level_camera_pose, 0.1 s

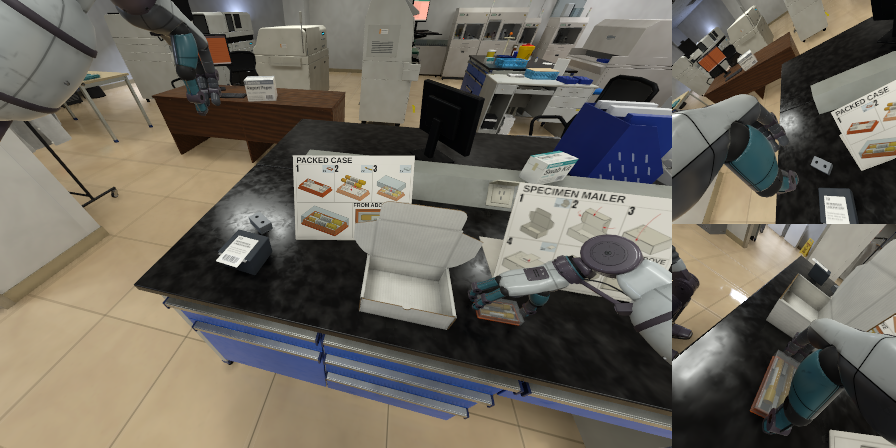R 450 592 318, -1 100 2, -98 -1 22, 101, tips 21 -1 154, 30 120 155, 6 121 154. L -278 135 544, 0 100 0, 9 0 -100, 44, tips 21 -26 153, 30 -90 155, 6 -90 154. Base. Camera 624, 0 67 74, 100 0 0
R613648330499600502402499522101t500500500i500500500m500500500 L431534386500600500509500400044t500500500i500500500m500500500 B500500500

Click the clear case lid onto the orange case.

R613648330499600502402499522086t502531500i499479502m500488500 L431534386500600500509500400043
